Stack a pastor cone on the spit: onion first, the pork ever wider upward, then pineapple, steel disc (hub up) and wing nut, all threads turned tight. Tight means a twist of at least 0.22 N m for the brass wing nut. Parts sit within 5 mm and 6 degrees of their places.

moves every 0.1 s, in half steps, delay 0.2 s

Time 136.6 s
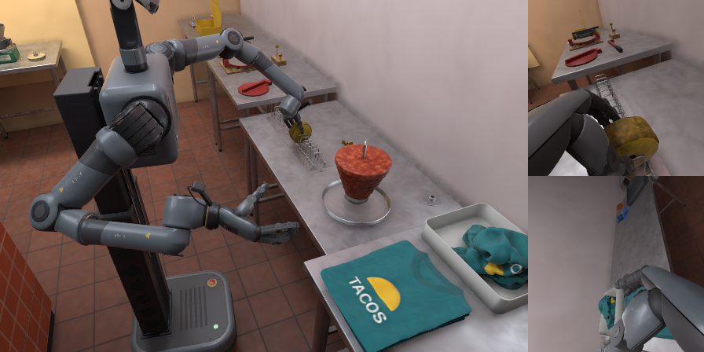C537 R505644408583491555553542426096t517487622i529606623m506607625r482607621e368655418 L536718628539591515535500406052t517488624i527419625m506419624r484419621e464613602

hold
hold
Lt500495499i500505500m500505500r500505500
hold
Lt500495500i500505500r500505500
Lt500496500i500505500m500505500r501506500
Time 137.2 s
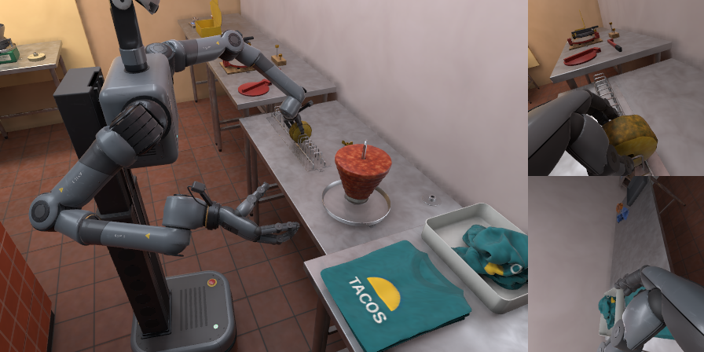C537 R506644408583491555553542426096t517487622i529606623m506607625r482607621e368655418 L536719628539591515535500406048t517486624i526421625m506421624r485422621e465615602

Lt500496500i500505500m500505500r501506500
Lt500496500i500505500r500501500
Lt500501500i500505500m500501500
Lt500495499i500503499r500502499
Lt500487498i500506499m500503499
Lt501481496i499509498m500505499r500503499
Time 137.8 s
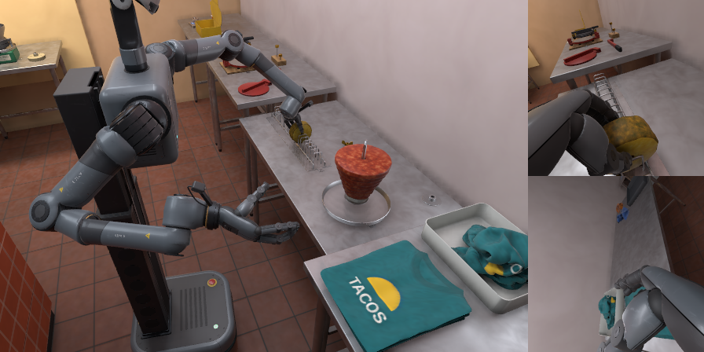C537 R506644409583491555553542426096t517487622i529606623m506607625r482607621e368655418 L536719628539591515535500406037t517482623i526428625m506427625r485427621e465614602

L499486497
L496466498t502482497i499511498m500507499r500503499
L496446498m500507498
L492438498t502483496
L489426495498500499500r500502500
L489414490
